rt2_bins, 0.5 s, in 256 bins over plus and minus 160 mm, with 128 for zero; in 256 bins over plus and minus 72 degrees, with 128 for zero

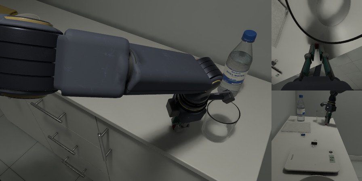R 615 -64 830, -1 24 -97, 3 -97 -24, 14. Camera 435 -396 1329, 13 68 -72, 98 -20 -1

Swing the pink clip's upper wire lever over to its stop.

0 128 146 144 91 127 128 255
